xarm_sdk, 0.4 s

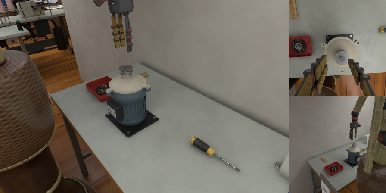R 526 -63 358, 1 0 -100, 20 -98 0, 55. Base. Camera 278 -806 623, 33 76 -55, 90 -43 -5
arm.set_servo_cartesian([526.3, -62.9, 357.9, -180.0, -0.4, 11.6])
arm.set_gripper_position(356)
base.move(0.0, 0.0, 0.0)

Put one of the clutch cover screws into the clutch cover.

arm.set_servo_cartesian([565.8, 14.6, 295.0, -179.7, 0.3, 11.7])
arm.set_gripper_position(154)
